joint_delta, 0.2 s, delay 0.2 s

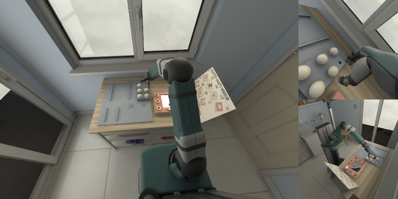R joints -9 39 94 10 0, 691 119 884, 0 0 -100, 99 16 0, 51, tips 15 14 124, 24 79 125, 7 80 125. Torso joints 583. Base. Head -5 52. Camera 16 167 1528, 61 -6 -79, -9 -100 0

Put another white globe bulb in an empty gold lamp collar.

R494511495490496499t500500500m500500500 B500500500
